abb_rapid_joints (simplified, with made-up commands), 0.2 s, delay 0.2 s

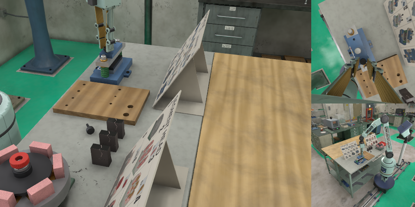R joints 49 12 126 1 42 -19, 374 -395 1010, 0 1 -100, -51 -86 -1, 33. Torso joints 14. Base. Camera -727 -860 1515, 81 18 -56, 24 -97 2
MoveAbsJ [49.2,12.0,126.3,0.6,42.0,-18.8], v10, fine, tool0;
g_MoveTo 32.8;
Set_torso [14.5];
Set_base [0.0,0.0,0.0];

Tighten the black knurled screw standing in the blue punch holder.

MoveAbsJ [49.4,12.2,126.0,0.9,42.5,-56.7], v10, fine, tool0;
